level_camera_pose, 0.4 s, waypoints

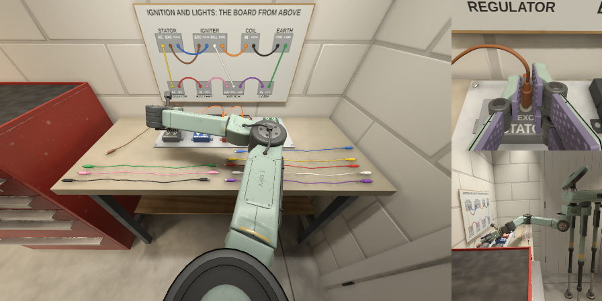R -226 364 667, 1 42 91, 100 0 -1, 11. Base. Head 0 43. Camera 441, 0 68 73, 100 0 0
R443591417501542591600500499011 B500500500 E500500

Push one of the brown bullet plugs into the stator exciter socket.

R443595416501544590600500499001
